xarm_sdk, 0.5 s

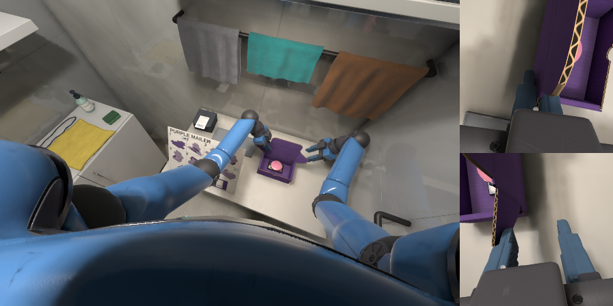R 542 -323 127, 8 50 -86, 99 -16 0, 46. L 560 -123 122, -8 -54 -84, -99 16 0, 7. Base. Camera 94 10 876, 47 7 -88, 15 -99 0
right.set_servo_cartesian([542.3, -323.1, 127.1, 179.7, -30.2, 81.2])
right.set_gripper_position(414)
left.set_servo_cartesian([559.6, -122.9, 121.7, -179.8, -33.1, -99.2])
left.set_gripper_position(59)
base.move(0.0, 0.0, 0.0)

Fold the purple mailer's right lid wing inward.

right.set_servo_cartesian([529.4, -274.5, 122.4, 180.2, -30.0, 81.4])
right.set_gripper_position(415)
left.set_servo_cartesian([559.5, -123.1, 121.7, -179.9, -33.2, -99.0])
left.set_gripper_position(2)
base.move(-0.1, 0.0, 0.0)
